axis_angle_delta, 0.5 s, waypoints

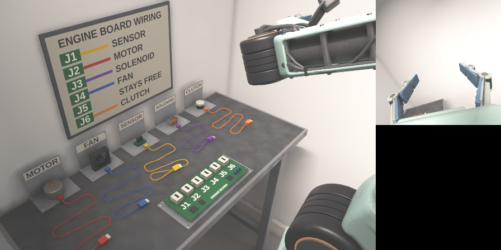R 123 -356 480, -22 -97 -9, -97 23 -9, 119. Camera 68 354 694, 41 -71 -57, -87 -49 -1

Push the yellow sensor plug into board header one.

position: 13.4 3.6 -13.8; rotation: 0.92 -0.23 0.32 26.3; gripper: 4.0
